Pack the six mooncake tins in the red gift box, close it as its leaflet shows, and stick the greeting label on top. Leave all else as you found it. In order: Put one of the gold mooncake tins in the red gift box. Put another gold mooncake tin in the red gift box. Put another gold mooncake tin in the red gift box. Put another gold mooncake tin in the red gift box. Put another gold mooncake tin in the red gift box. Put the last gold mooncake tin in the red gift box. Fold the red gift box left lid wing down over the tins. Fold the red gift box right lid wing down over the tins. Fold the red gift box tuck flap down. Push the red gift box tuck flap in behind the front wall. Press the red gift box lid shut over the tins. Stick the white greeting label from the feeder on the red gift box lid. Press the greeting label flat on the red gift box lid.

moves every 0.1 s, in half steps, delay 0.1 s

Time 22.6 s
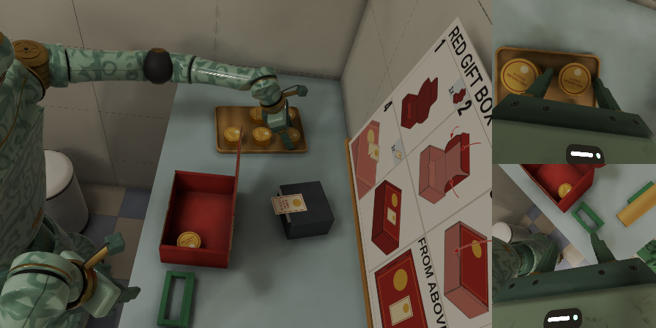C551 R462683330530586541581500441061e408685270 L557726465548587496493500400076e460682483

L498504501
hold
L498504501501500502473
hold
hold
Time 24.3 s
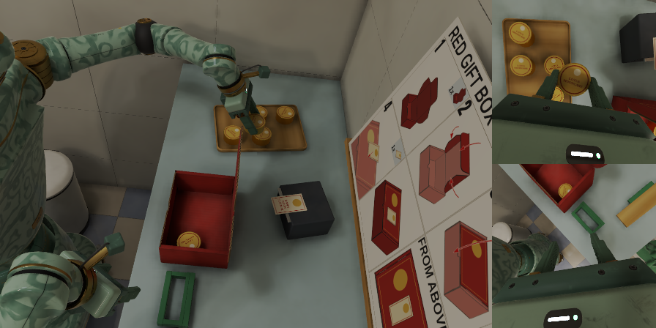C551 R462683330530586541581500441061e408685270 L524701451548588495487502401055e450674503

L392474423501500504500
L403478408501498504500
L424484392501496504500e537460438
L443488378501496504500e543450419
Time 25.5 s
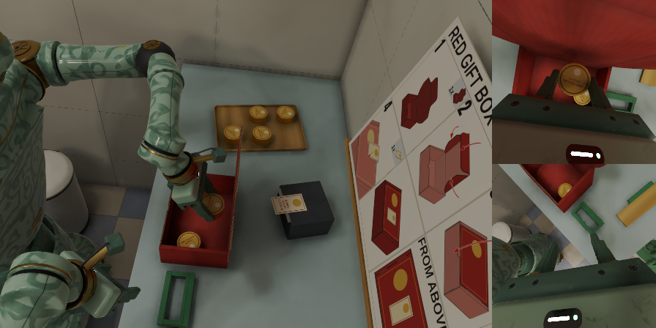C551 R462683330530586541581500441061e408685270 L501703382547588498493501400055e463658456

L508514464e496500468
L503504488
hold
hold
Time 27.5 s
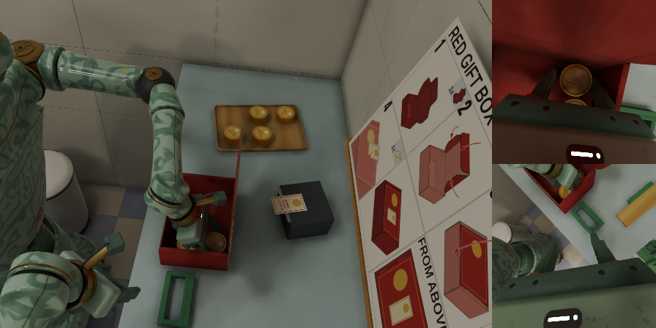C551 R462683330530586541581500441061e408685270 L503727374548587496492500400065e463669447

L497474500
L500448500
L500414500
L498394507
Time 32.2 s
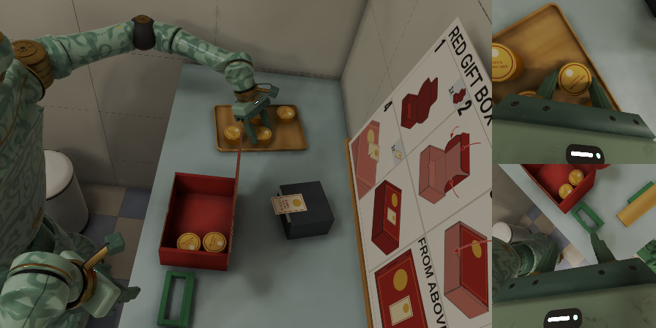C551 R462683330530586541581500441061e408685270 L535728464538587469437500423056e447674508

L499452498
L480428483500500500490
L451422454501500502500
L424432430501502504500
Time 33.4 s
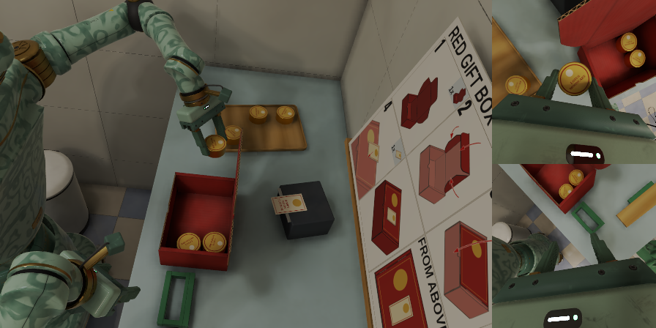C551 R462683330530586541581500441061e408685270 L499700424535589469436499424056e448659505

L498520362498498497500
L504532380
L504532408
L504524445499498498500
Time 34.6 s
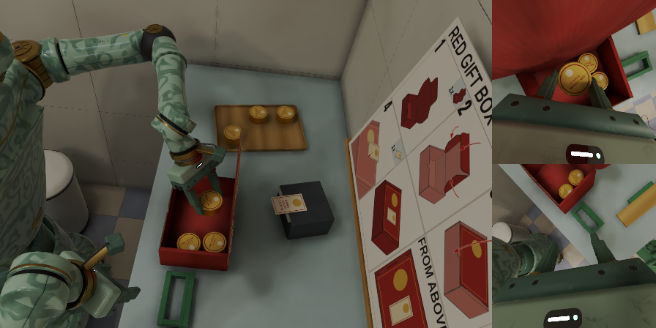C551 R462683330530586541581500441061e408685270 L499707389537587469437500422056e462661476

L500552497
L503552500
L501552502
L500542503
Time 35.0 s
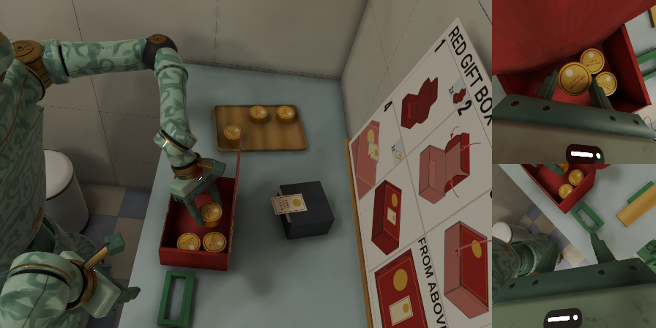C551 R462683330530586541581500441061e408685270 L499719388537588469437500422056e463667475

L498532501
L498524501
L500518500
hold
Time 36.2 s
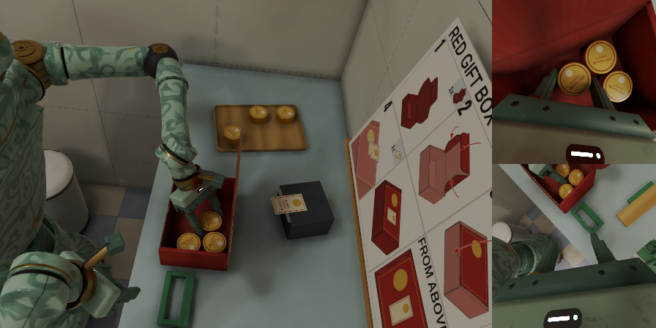C551 R462683330530586541581500441061e408685270 L500727388538588470437500422061e463672475

L497416500
L498394507500498500500
L490404537500492500500
L486432575501486502500
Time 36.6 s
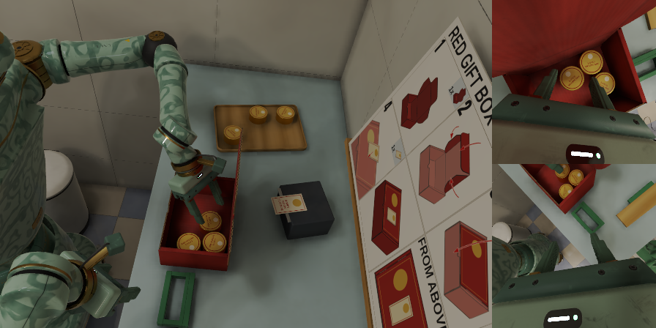C551 R462683330530586541581500441061e408685270 L499712389538587470437500422061e462662476

L490464611502478503500
L498486633502472506500
L514500638502468506500
L534506638503466508500
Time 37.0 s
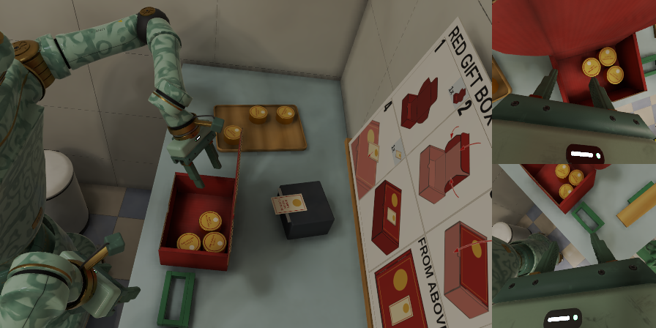C551 R462683330530586541581500441061e408685270 L498702409540588476449500414061e456657492

L555510633503464508500
L568514624502464506500
L579518618504464505500
L586520613504464505500
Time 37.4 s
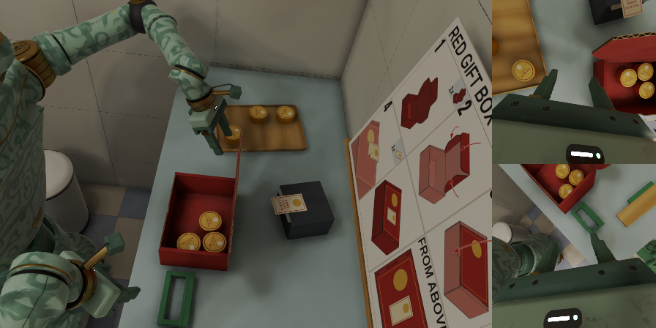C551 R462683330530586541581500441061e408685270 L508704436541590487472498404061e448659505

L594524607502464503500e505504494
L597526602503466500500
L599526598503466498500
L601528597504466495500
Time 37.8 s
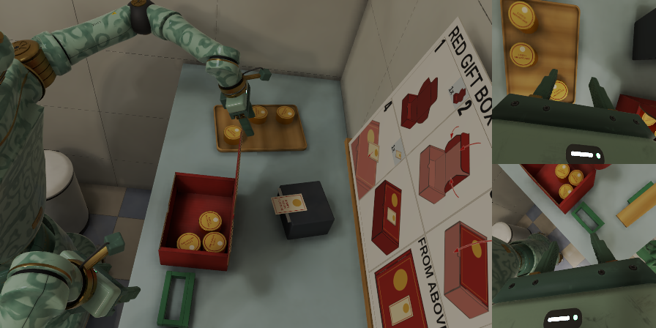C551 R462683330530586541581500441061e408685270 L527708458540592498496499400061e449660505

L601526597503468490500
L593522596503470488500
L575516582503476488500
L552512561505482489500
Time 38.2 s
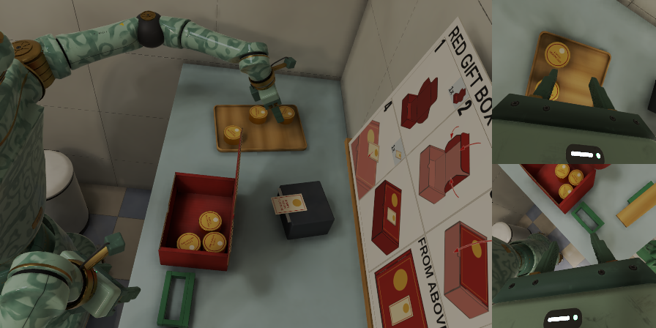C551 R462683330530586541581500441061e408685270 L548713478543590508519500402061e455665496

L528506534502490493500
L511502515502496496500
hold
hold
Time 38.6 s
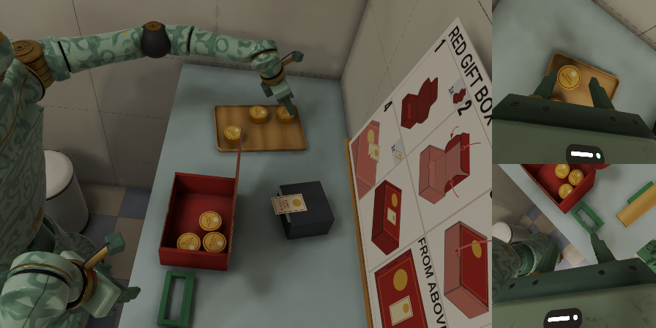C551 R462683330530586541581500441061e408685270 L555715486546588513527500404061e458667490

hold
hold
L498514504500500500510
L496530508
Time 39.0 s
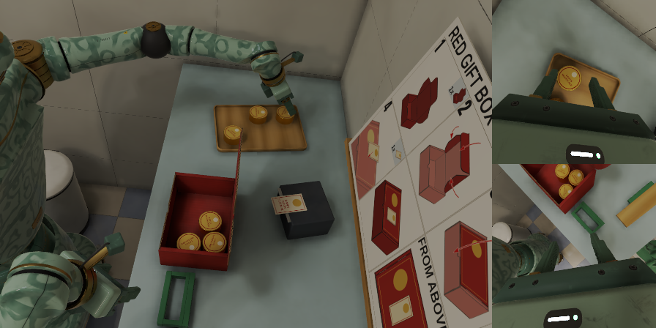C551 R462683330530586541581500441061e408685270 L555715486546588513527500404061e458667490

L497540510
L498540507
L498538504
L498530501
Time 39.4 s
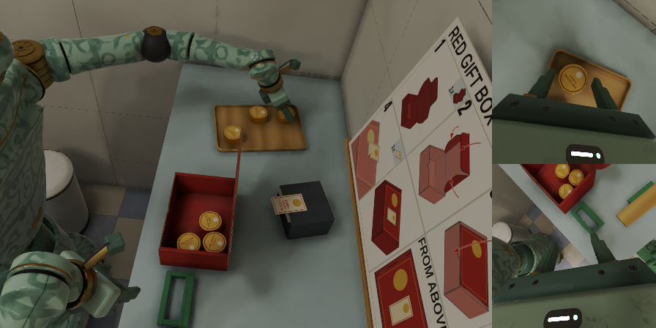C551 R462683330530586541581500441061e408685270 L555724488546588513527500404071e458671491

L498516501
L498504501
hold
hold
L500498500500500500479
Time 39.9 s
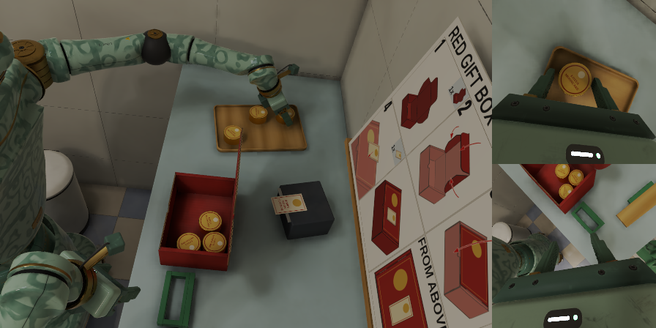C551 R462683330530586541581500441061e408685270 L555727488546588513527500404071e458673491

hold
hold
hold
L497484500
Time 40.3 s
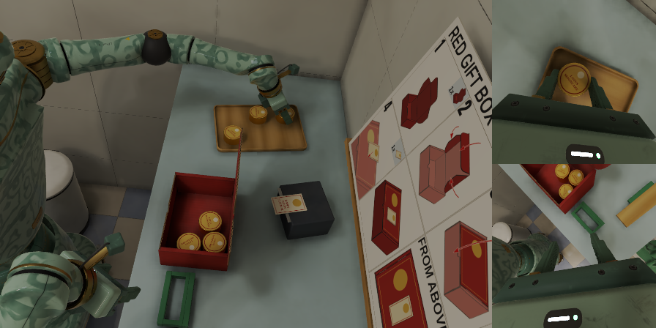C551 R462683330530586541581500441061e408685270 L555727488546588513527500404056e458673490

L497456500
L488430487500496500490
L469414458500488500500
L447416435503482500500
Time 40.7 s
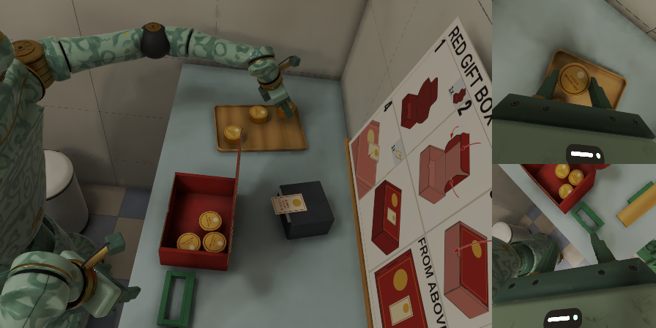C551 R462683330530586541581500441061e408685270 L553717486546588514529500404056e457669492

L426428426502478503500
L409440423502474503500
L397448424501472504500
L391456426501472504500
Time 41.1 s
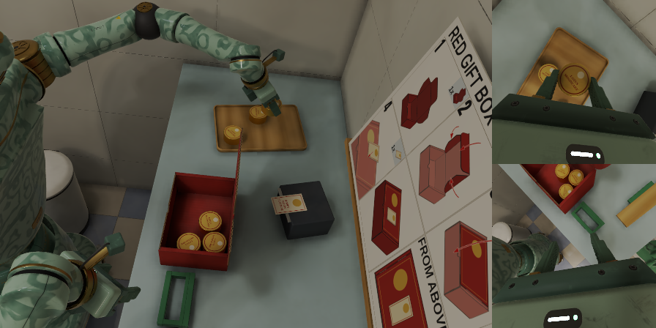C551 R462683330530586541581500441061e408685270 L537703471543587523545502411056e453658497

L387464427500472503500
L389472423500470503500
L394480416500470503500
L403488405500470503500
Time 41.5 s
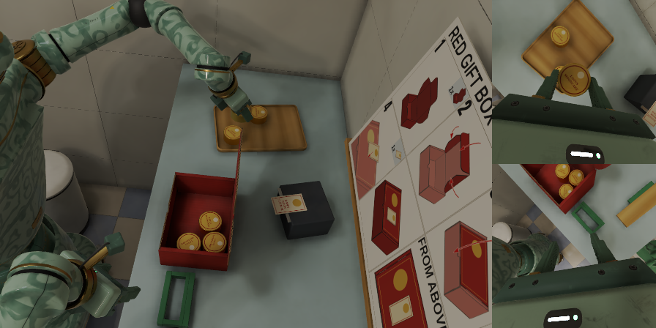C551 R462683330530586541581500441061e408685270 L515696455536588531562502422056e451649497

L416498393500472500500
L437510383500474500500
L457522373498476501500
L477532371497480500500
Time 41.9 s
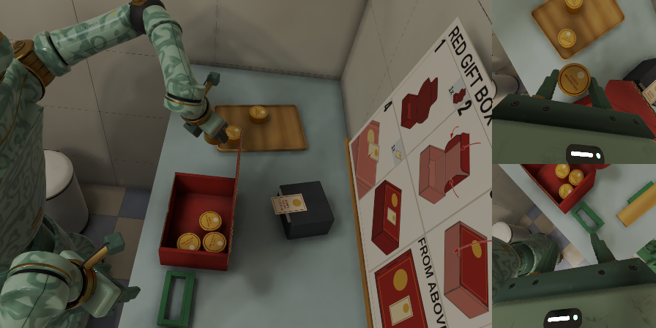C551 R462683330530586541581500441061e408685270 L499696433530587538576502435056e456644482

L494538370498486497500
L504536388498492497500
L505530412498496497500
L505520446498498497500
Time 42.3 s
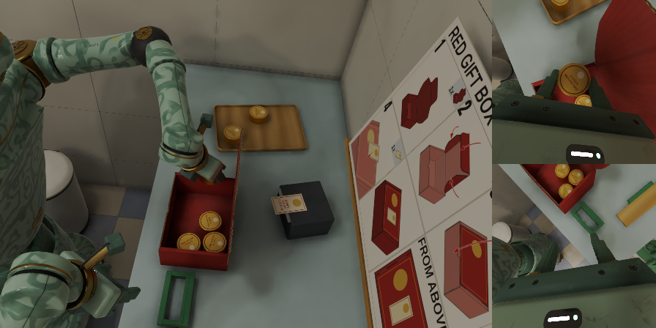C551 R462683330530586541581500441061e408685270 L498704408527587541582501443056e461648457

L502508476
hold
hold
hold
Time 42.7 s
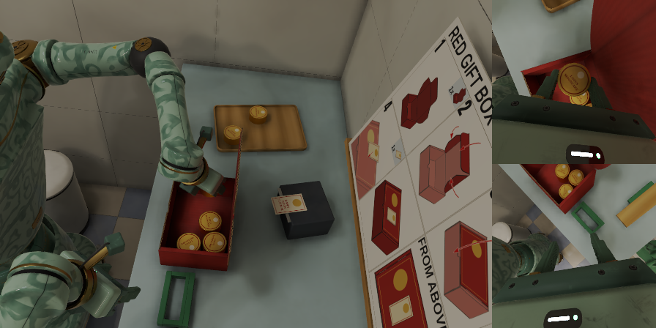C551 R462683330530586541581500441061e408685270 L499706403528587540583500444056e461651450

L503518500
L506536501
L510548503
L509550506
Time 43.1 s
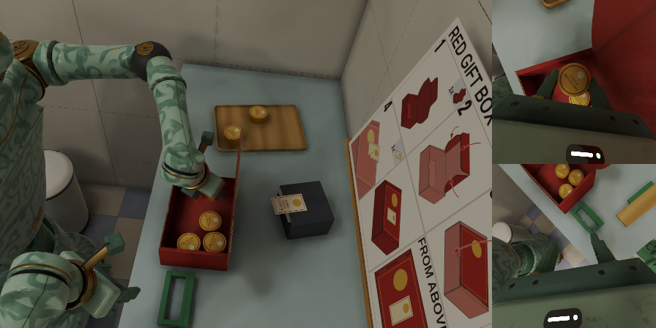C551 R462683330530586541581500441061e408685270 L500711403527587540583500444056e462653450

L508552507e504522502
L505550506
L500542503
L498532501
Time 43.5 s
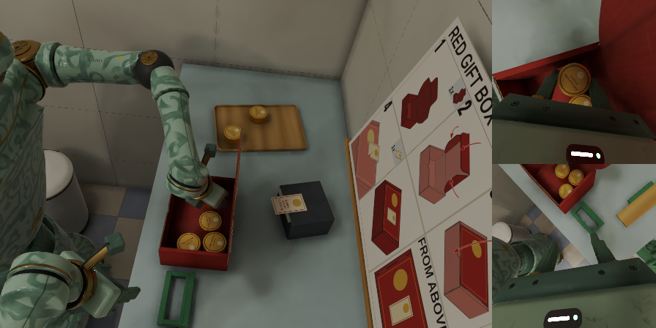C551 R462683330530586541581500441061e408685270 L501722404527587540583500444056e463659450

L498524501
L498518501
L500510500
hold
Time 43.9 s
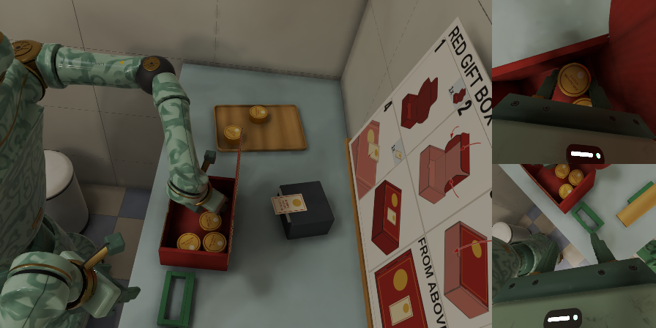C551 R462683330530586541581500441061e408685270 L501727405528587540583500444056e463663450

hold
hold
L497498500500500500510
L498498501500500500505
hold
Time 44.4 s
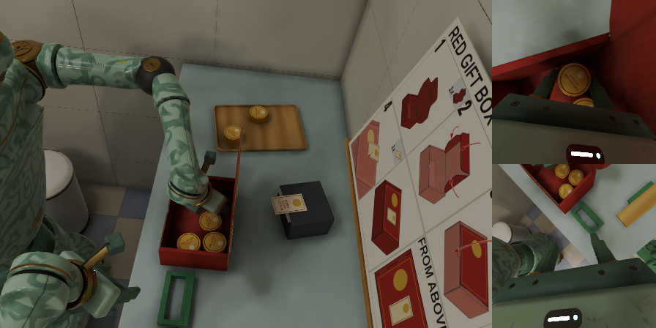C551 R462683330530586541581500441061e408685270 L501727404528587540583500444066e464663450

hold
L497486500
L497466500
L500436500
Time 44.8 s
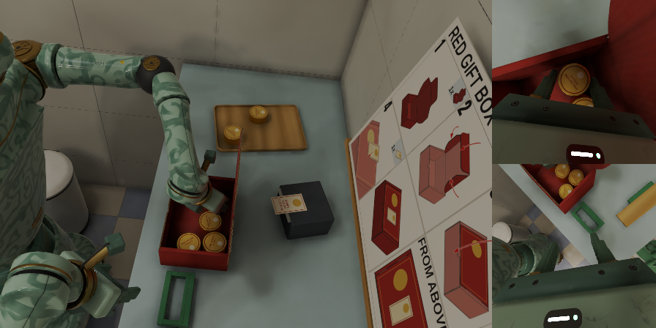C551 R462683330530586541581500441061e408685270 L501725405527587540583500444061e463663450

L500408500
L495400514501504504500
L487412537503514510500
L484436569503528518500
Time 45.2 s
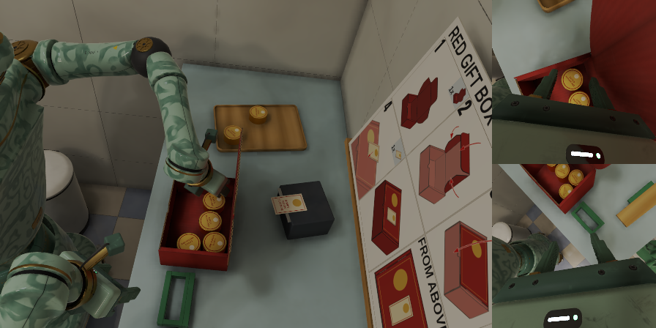C551 R462683330530586541581500441061e408685270 L501707406527588539581501442061e462652451

L483464599502540526500
L493488619500546527500
L508500626499548523500
L524508624495546516500
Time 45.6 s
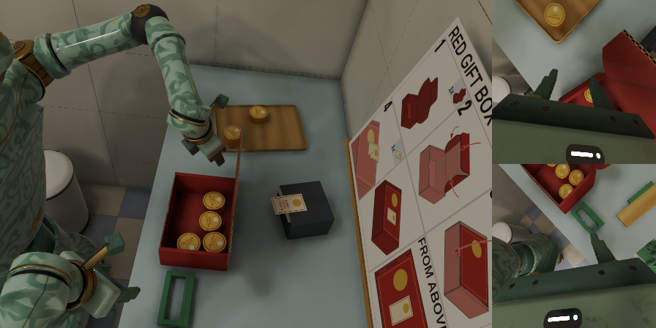C551 R462683330530586541581500441061e408685270 L499701427522592533559514421061e459644472

L540512619493544510500
L553516613491540504500
L564520607490538500500
L571524604489536498500
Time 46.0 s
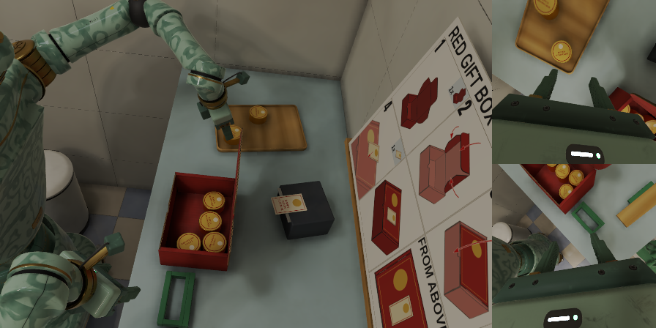C551 R462683330530586541581500441061e408685270 L508704451525595519531511405061e451648496

L575528599490534497500
L574532597491534494500
L571534594491532494500
L561532584492526496500
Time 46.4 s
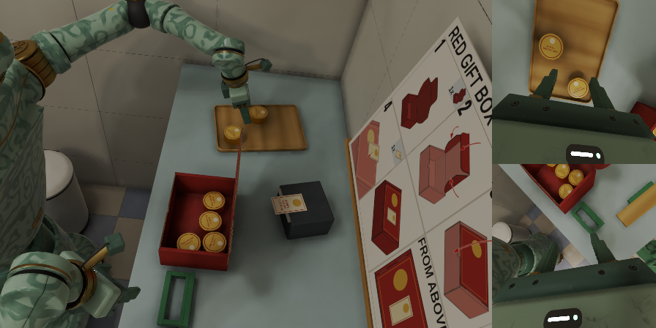C551 R462683330530586541581500441061e408685270 L524710472529596505506503400061e446656507

L546526566495520496500
L527516540498512497500
L512506516
L504500502
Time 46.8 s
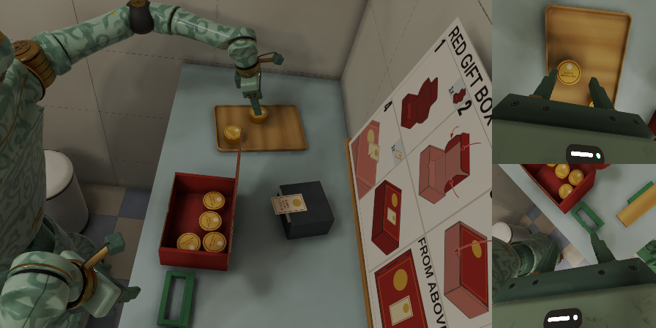C551 R462683330530586541581500441061e408685270 L532715484531595497493500400061e446662508

hold
hold
L499514506500500500510
L500530510
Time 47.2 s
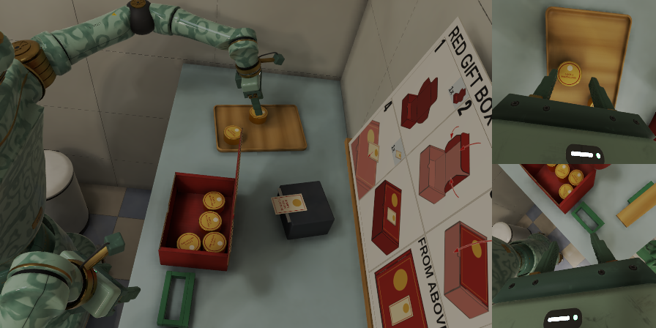C551 R462683330530586541581500441061e408685270 L532715484531595498493500400061e446662508

L500540510
L500540507
L499536506
L498532504
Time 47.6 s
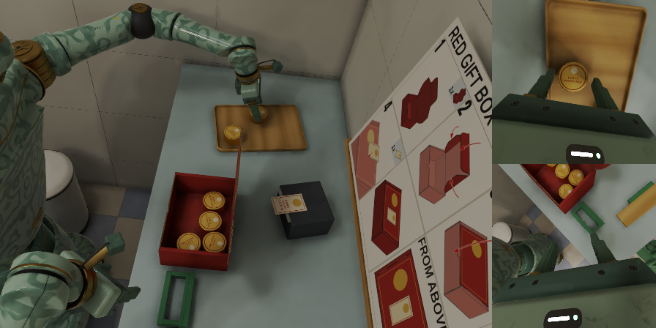C551 R462683330530586541581500441061e408685270 L533724486531595498493500400071e446666508

L498518501
hold
hold
L499498498500500500479
hold
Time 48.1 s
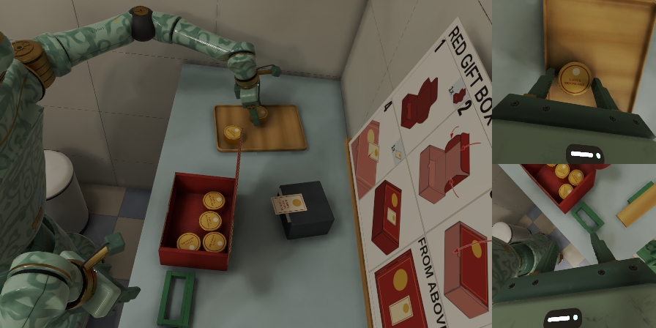C551 R462683330530586541581500441061e408685270 L533727486531595498493500400071e446668509

hold
hold
L500494500
L500470500
L495444494500500500490
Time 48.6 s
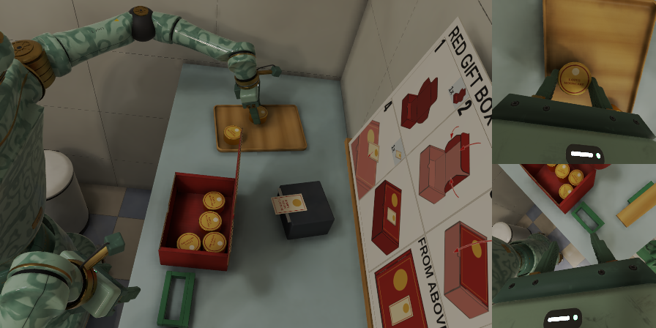C551 R462683330530586541581500441061e408685270 L533727486531595498493500400056e447668508

L484428467
L470426438501498502500
L455436411
L442450397501498502500
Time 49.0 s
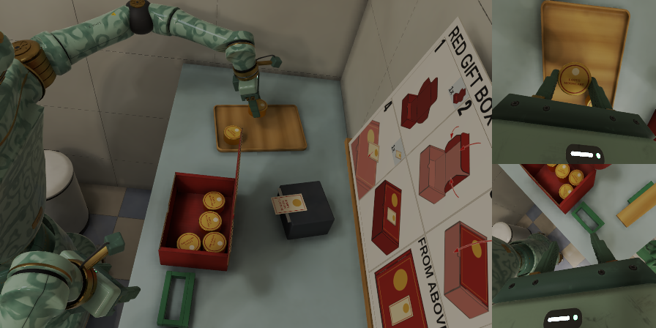C551 R462683330530586541581500441061e408685270 L530714480531595498494500400056e446661509

L431462389501498502500
L427468390500498503500
L428474392
L428476389
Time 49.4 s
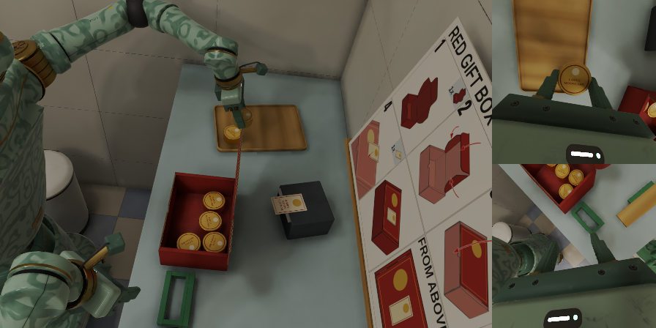C551 R462683330530586541581500441061e408685270 L516705458530595500495501400056e446656507

L429480386
L432484384
L435490381
L439498379498502501500
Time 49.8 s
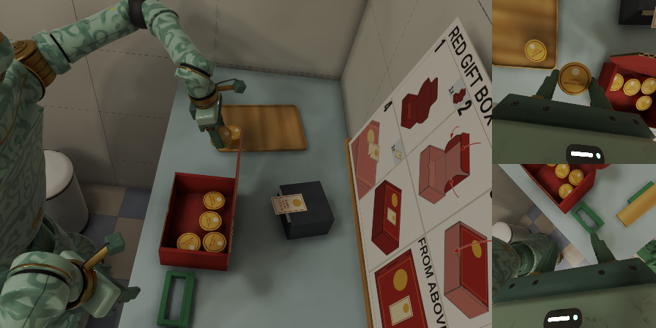C551 R462683330530586541581500441061e408685270 L502701435530595500496501400056e451651498

L443512381497504500500e533488419
L447520387499504498500e530496419
L457524410499504498500
L467522435
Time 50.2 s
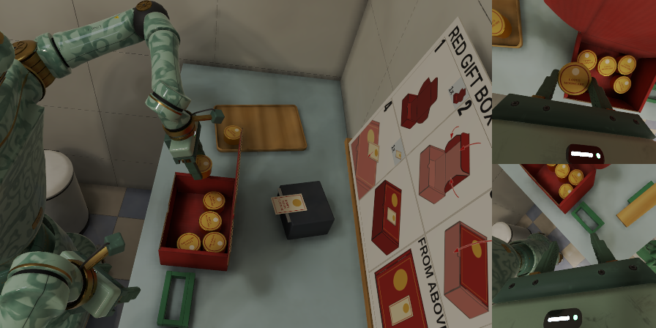C551 R462683330530586541581500441061e408685270 L490703410530595499494501400056e458649482

L481512467497502500500
L493502490
hold
hold
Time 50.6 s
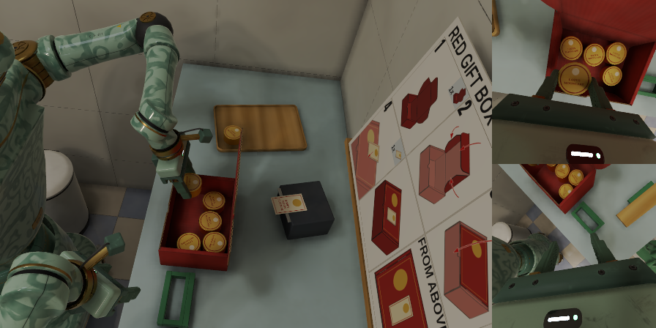C551 R462683330530586541581500441061e408685270 L486706401531595498493500400056e460651475

L497518502
L494536505
L492550506
L492550506
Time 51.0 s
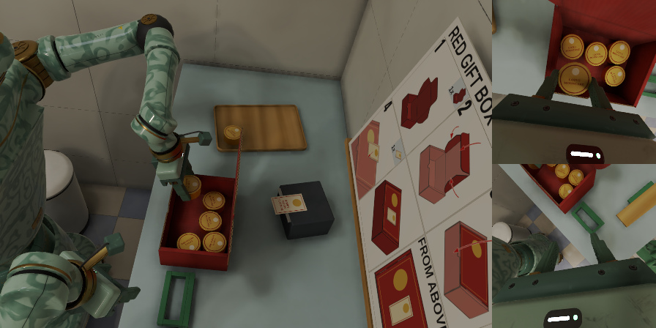C551 R462683330530586541581500441061e408685270 L485710402531595498492500400056e461653475

L492552503
L495550504
L498542501
L498532501
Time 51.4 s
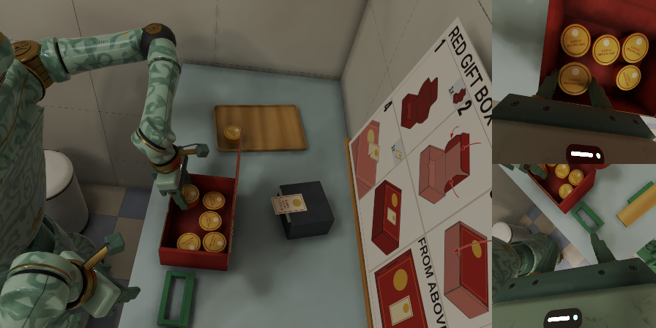C551 R462683330530586541581500441061e408685270 L484721403531595498493500400056e462659476

L498524501
L498518501
L500510500
hold
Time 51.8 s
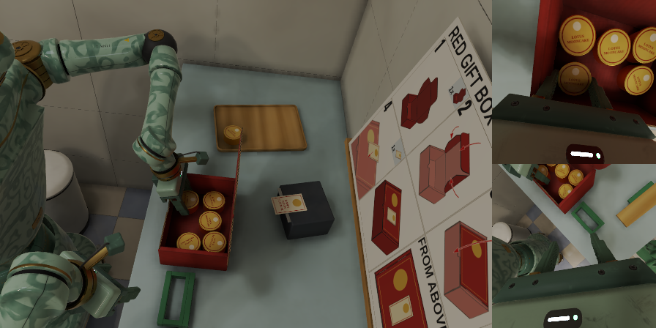C551 R462683330530586541581500441061e408685270 L484727403531595498493500400056e462663476

hold
hold
L497498500500500500510
L498498501500500500506
hold
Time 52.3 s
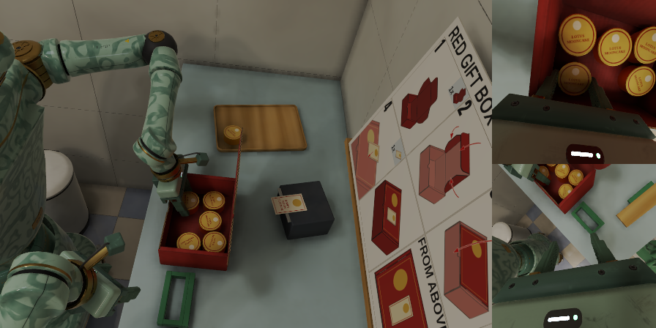C551 R462683330530586541581500441061e408685270 L484728403531595498493500400058e462663475

hold
L499488498
L499466498
L497436500
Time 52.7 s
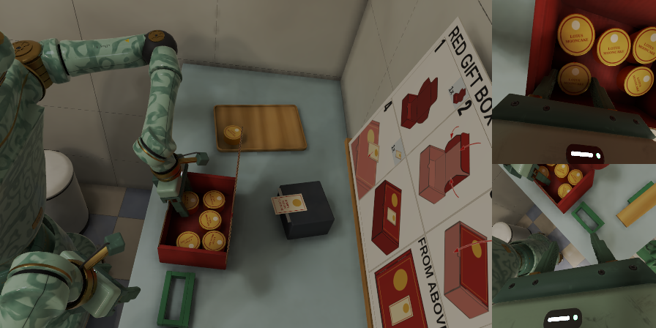C551 R462683330530586541581500441061e408685270 L484727403531595498492500400062e462663476

L498408501
L505402514501500502500
L517410537501500504500
L532440568501500509500
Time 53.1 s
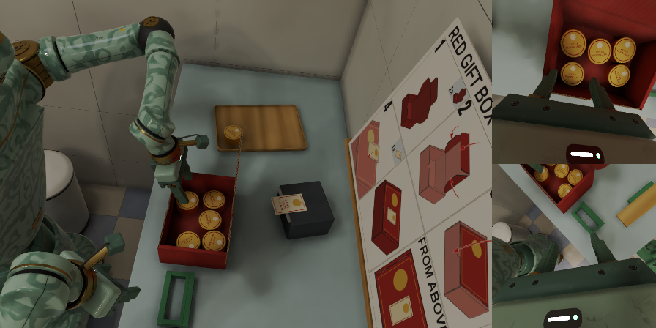C551 R462683330530586541581500441061e408685270 L485710404531595498492500400062e460653477

L544476597502500513500
L550504612503500518500
L552516615501500519500
L554522614501498519500
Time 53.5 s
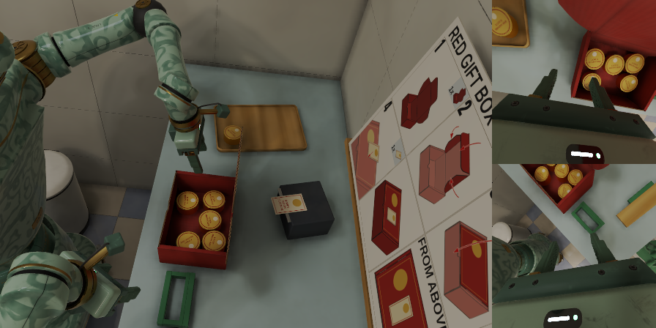C551 R462683330530586541581500441061e408685270 L493703422522598499492500400062e455651490

L552530611503498518500
L552536608502498516500
L552540605502500516500
L546536593502500513500
